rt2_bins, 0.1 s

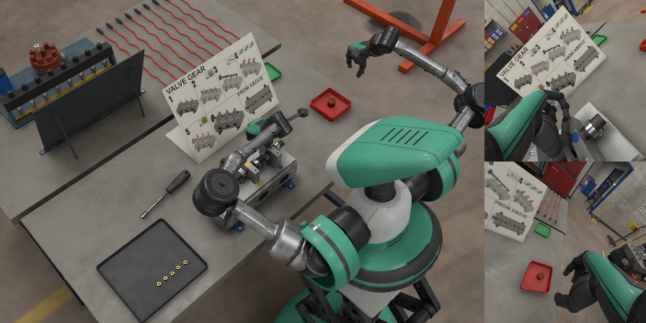R 472 -399 251, 0 0 -100, 97 -25 0, 23, tips 15 21 125, 15 73 125, 6 44 74, -10 40 66, -21 39 59. L 495 -1 153, 0 1 -100, -99 12 1, 0, tips 16 -35 106, 25 -54 108, 6 -45 63, -10 -42 56, -22 -41 51. Base. Camera -263 698 1404, 47 -38 -80, -65 -76 -2

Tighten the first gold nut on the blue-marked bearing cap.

0 128 128 128 128 128 128 195 128 128 128 128 128 128 128 128 128 128 128 128 128 128 128 128 127 128 128 128 90 255 128 128 128 128 128 128 128 128 128 128 128 128 128 127 127 128 128 128
